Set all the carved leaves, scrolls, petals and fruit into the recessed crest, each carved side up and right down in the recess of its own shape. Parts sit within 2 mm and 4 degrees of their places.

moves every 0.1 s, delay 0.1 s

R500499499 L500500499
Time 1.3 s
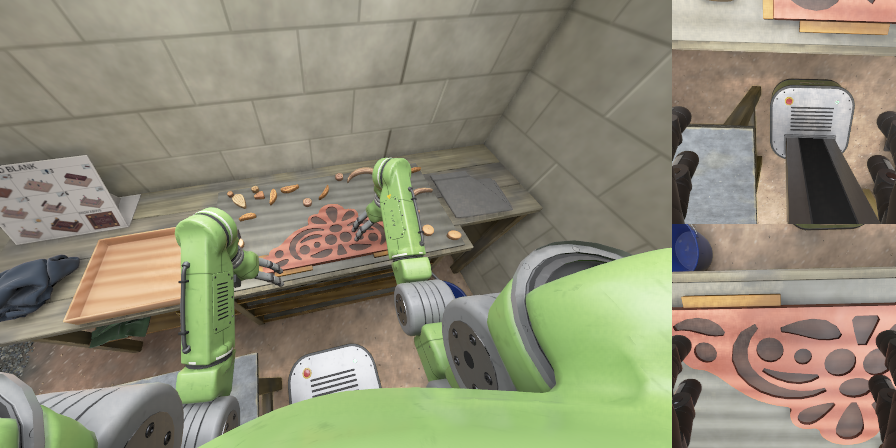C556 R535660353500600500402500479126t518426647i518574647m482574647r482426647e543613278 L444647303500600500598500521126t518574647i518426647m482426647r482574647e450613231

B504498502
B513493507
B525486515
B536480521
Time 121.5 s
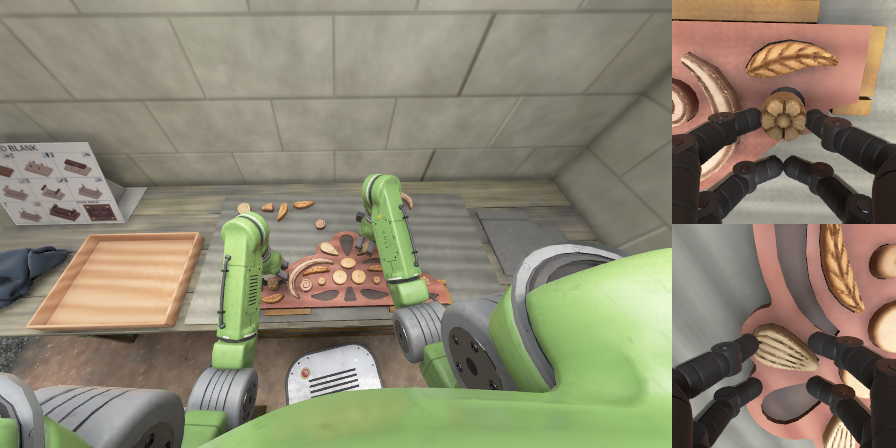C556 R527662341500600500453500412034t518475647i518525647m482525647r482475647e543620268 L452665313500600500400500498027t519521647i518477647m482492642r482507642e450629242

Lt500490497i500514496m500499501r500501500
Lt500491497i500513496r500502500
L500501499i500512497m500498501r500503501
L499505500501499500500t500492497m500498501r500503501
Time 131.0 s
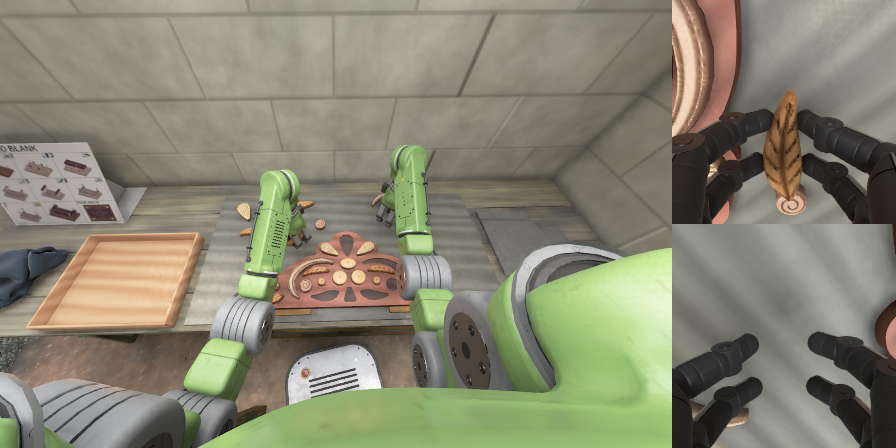C556 R552664373500600498434499425034t518475647i518525647m482525647r482475647e548615298 L470662339500600502435498576013t519515645i518485645m482480646r482520646e456621265

R532502543502509500500e508495523 L531502440498526500500e499495451
R532502542502509499500e515484539 L530504441498525500500e496495454
R529501538501508499500e515477538 L528505446499523500500e494500462
R525501533501507499500 L524505454499520500500e493500470
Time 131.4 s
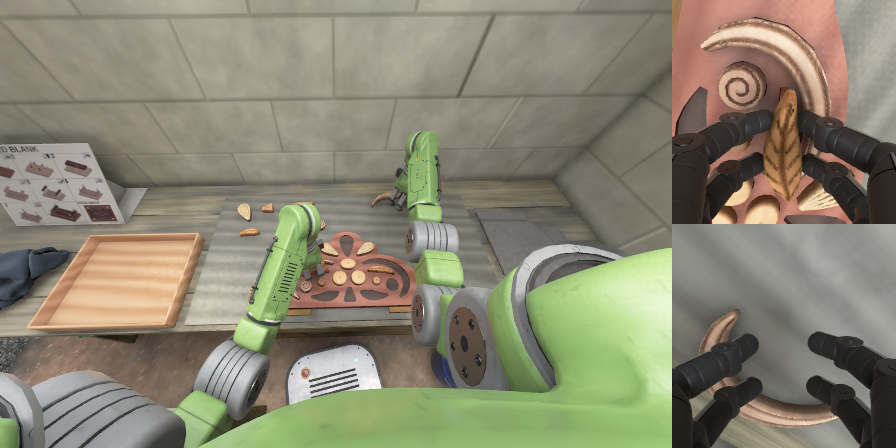C556 R566666392500600499425499434034t518475647i518525647m482525647r482475647e555607316 L483664315499600502467498594013t519515645i518485645m482480646r482520646e454621245

R519501526502505499500 L518504463499516499500
R514500519502504500500 L513504471499512499500
R508500512501503500500 L509503481499508500500
R504499507 L505502488499504500500
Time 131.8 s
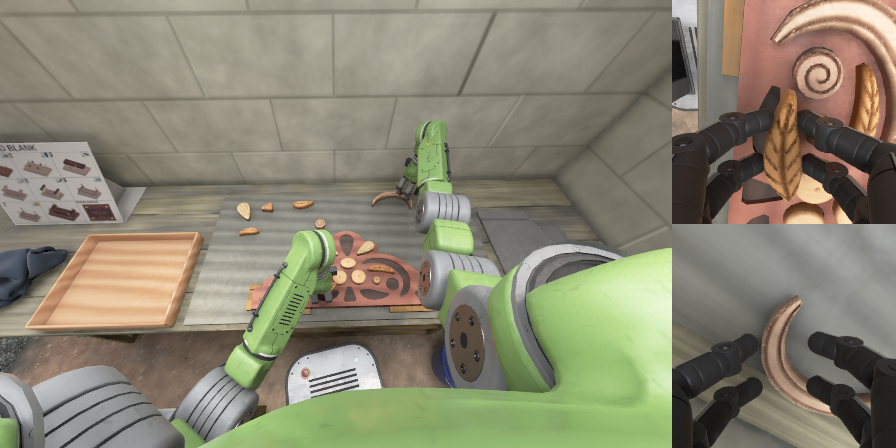C556 R572665401499600499421499439034t518475647i518525647m482525647r482475647e559599325 L489664302500600501485499599013t519515645i518485645m482480646r482520646e451620237

R502499503501501499500 L502501494499502500500
hold
R499499498501500500500 Lt500494498i500510497m500516494
hold
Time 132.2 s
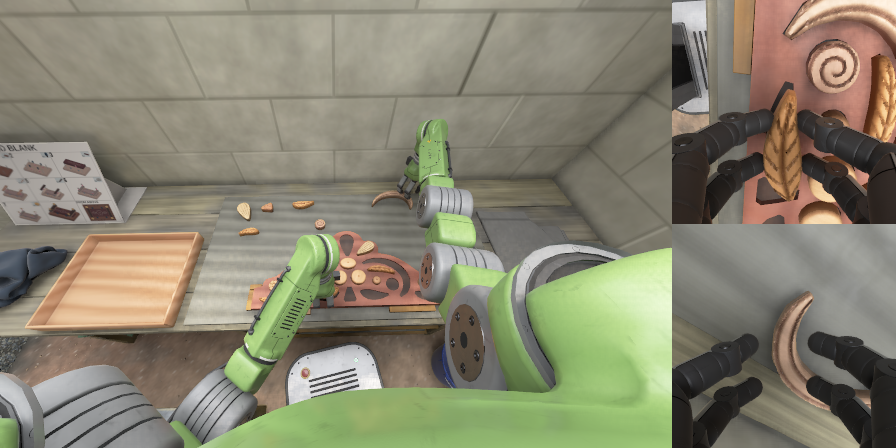C556 R573666402500600500420500440034t518475647i518525647m482525647r482475647e559598326 L490665301500600500487500599013t519515645i518485645m482480646r482520646e451620237

hold
hold
hold
R499504498 L499503498
R498510498 L499507498500499499500
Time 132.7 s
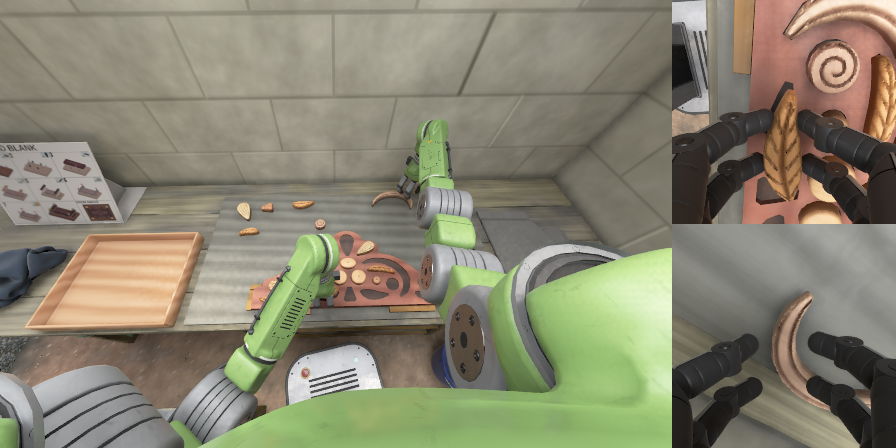C556 R573666402500600500420500440034t518475647i518525647m482525647r482475647e559599326 L490665301500600500487500599013t519515645i518485645m482480646r482520646e451621237

R498512498 L499509498
R499511498 L499509499500499500500
R499511498 L499508499
R499509498 L500507499
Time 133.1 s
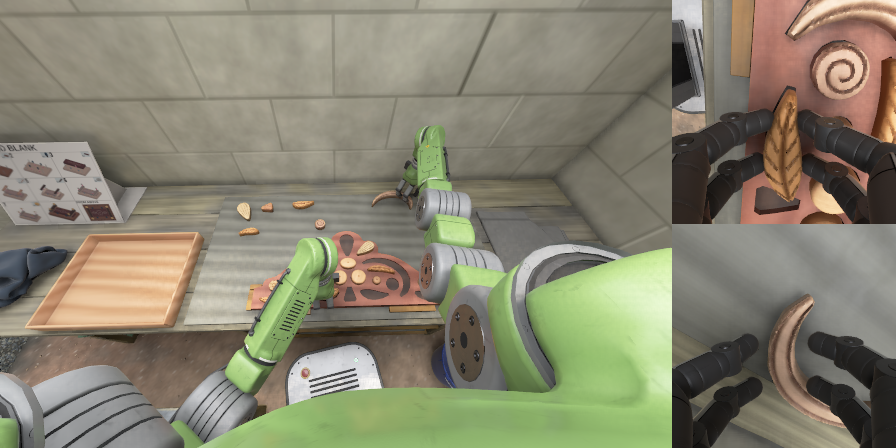C556 R573672401500600500420500439034t518475647i518525647m482525647r482475647e559601326 L490669301500600500486500599013t519515645i518485645m482480646r482520646e451623236

R500505498 L500505499
R500503498 L500503499
R499501499 L499501498
hold
